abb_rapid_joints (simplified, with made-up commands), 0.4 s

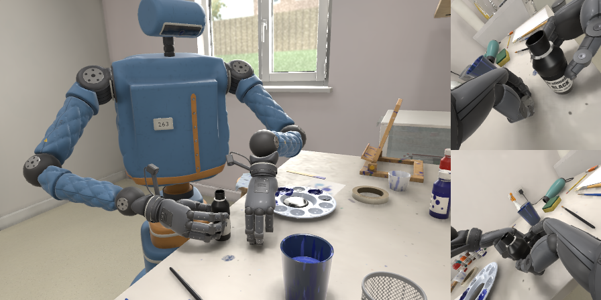R joints 49 34 -67 93 -144 4 -85, 570 8 63, 0 97 -23, 100 0 0, 35, tips 16 18 124, 26 70 126, 6 71 125, -15 69 121. L joints 55 22 -51 91 35 -70 21, 613 84 16, 0 0 -100, -89 47 0, 20, tips 17 -27 123, 25 -63 124, 6 -64 124, -13 -40 63. Torso joints 264. Camera 1199 -170 404, -92 30 -27, 32 95 -4
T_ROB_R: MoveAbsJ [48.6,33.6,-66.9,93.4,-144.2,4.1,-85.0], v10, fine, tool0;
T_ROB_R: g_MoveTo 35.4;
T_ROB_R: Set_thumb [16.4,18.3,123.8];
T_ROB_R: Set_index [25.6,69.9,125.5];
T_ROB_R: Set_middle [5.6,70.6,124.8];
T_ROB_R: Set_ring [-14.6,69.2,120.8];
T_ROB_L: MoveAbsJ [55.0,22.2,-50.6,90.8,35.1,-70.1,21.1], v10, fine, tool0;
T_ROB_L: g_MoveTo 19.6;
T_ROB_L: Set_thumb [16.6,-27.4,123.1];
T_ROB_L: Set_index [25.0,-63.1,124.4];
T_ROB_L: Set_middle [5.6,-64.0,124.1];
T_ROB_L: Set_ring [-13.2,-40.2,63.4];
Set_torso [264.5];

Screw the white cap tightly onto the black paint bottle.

T_ROB_R: MoveAbsJ [48.5,33.5,-66.9,93.3,-144.2,4.0,-85.0], v10, fine, tool0;
T_ROB_R: g_MoveTo 20.6;
T_ROB_R: Set_thumb [18.5,48.4,115.8];
T_ROB_R: Set_index [23.6,51.1,120.3];
T_ROB_R: Set_middle [5.6,60.8,121.8];
T_ROB_R: Set_ring [-14.7,66.3,120.1];
T_ROB_L: MoveAbsJ [55.9,22.4,-50.1,92.0,35.8,-71.9,21.4], v40, fine, tool0;
T_ROB_L: g_MoveTo 4.9;
T_ROB_L: Set_thumb [19.6,-52.4,114.6];
T_ROB_L: Set_index [24.0,-49.7,120.1];
T_ROB_L: Set_middle [5.6,-52.3,119.2];
T_ROB_L: Set_ring [-13.2,-40.2,59.4];
